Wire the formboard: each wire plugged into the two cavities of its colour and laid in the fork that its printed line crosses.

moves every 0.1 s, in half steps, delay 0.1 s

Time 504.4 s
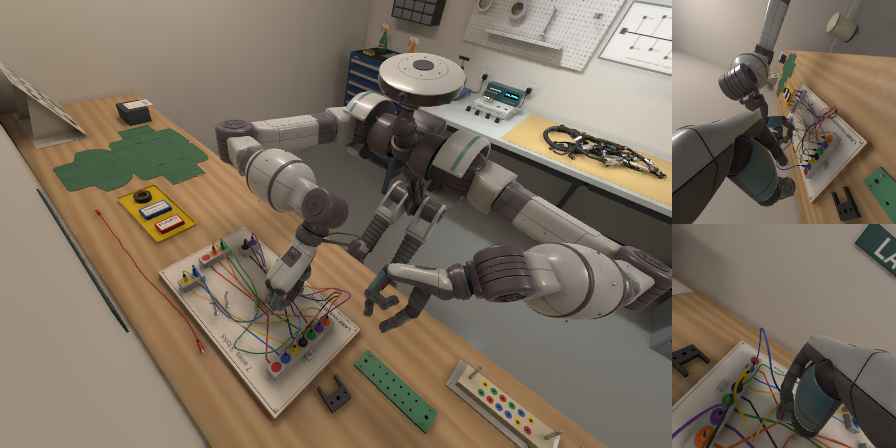C541 R490661355497600497432496427000t524550634i528565635m509556578e437617467 L541635333452579462573512433010t521464653i523421655m509446593e689619358

R488532514
R492518507
hold
hold
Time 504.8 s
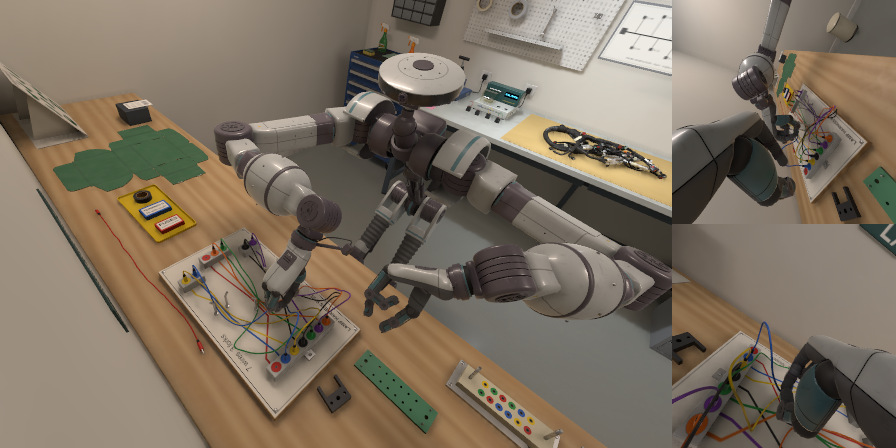C541 R488666357497600497432496427000t524550634i528565635m509556578e436619470 L541635333452579462573512433010t521464653i523421655m509446593e689619358

hold
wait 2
R497510501
R496522500
R491534500
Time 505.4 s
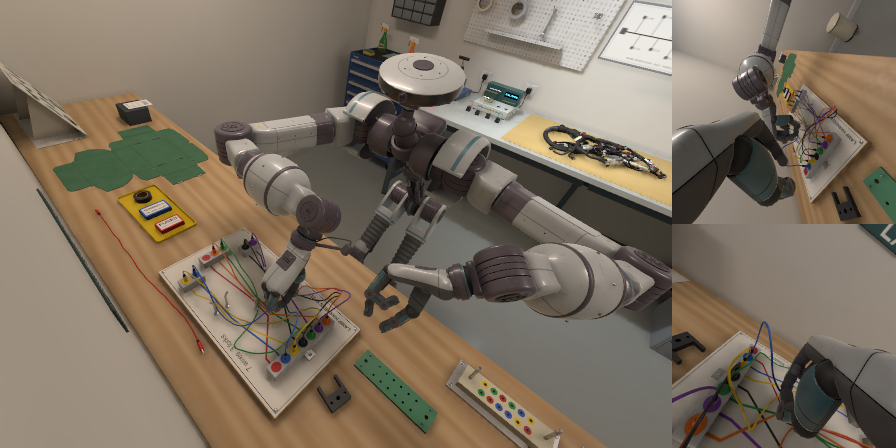C541 R488667357497600497432496427000t524550634i528565635m509556578e436620470 L541635333452579462573512433010t521464653i523421655m509446593e689619358

R489540499
R489542499
R491540500
R493532501
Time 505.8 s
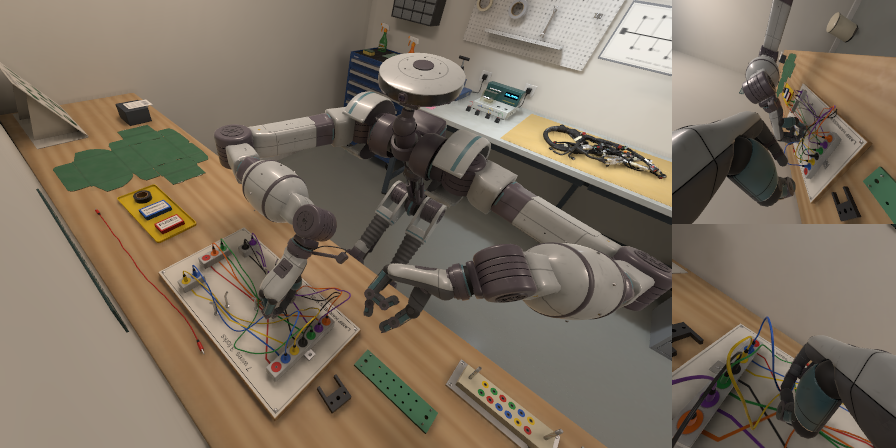C541 R486676357497600498432496427000t524550634i528565635m509556578e435624471 L541635333452579462573512433010t521464653i523421655m509446593e689619358

R495526502t504522486
R497514501t502511494i502491494m500500504
Rt497489503i498513503m500499507
Rt497475506i496526506m500499512
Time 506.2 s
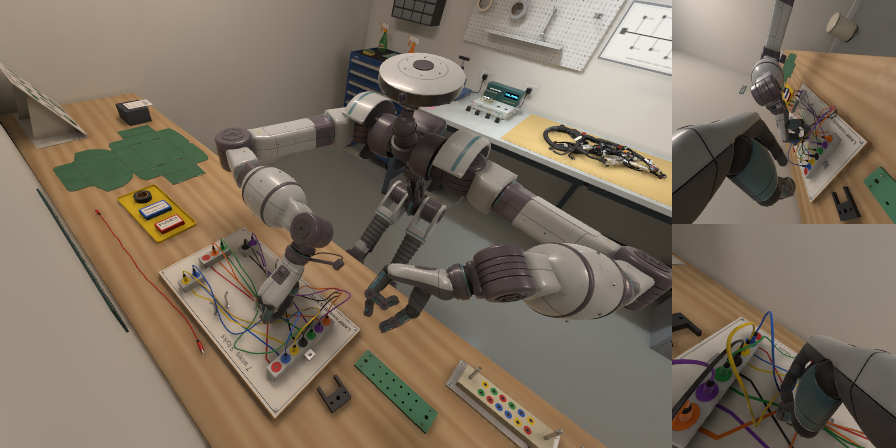C541 R485680357497600497432496427000t524550634i528565635m509555580e435626472 L541635333452579462573512433010t521464653i523421655m509446593e689619358

Rt498471506i496528506m500499510
Rt499479503i497520503m500500507
Rt500490501
Rt501496500
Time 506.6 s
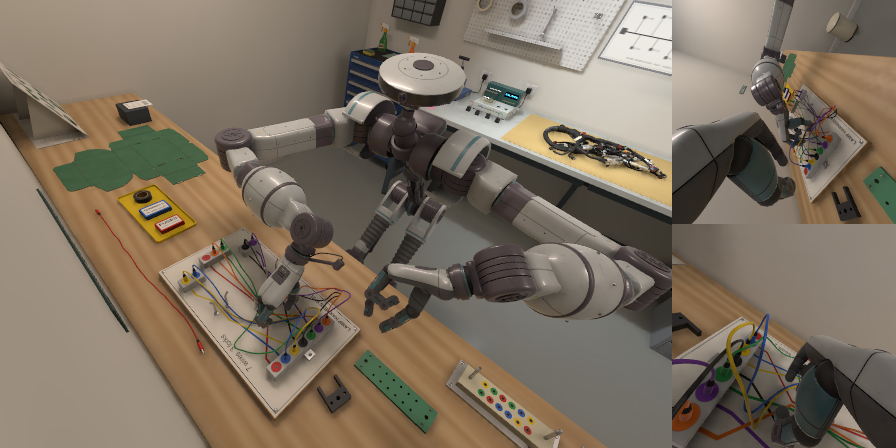C541 R485680357497600497432496427031t521522640i523594641m509554592e435626472 L541635333452579462573512433010t521464653i523421655m509446593e689619358

Rt500498500
Rt500499500
Rt501500500
hold
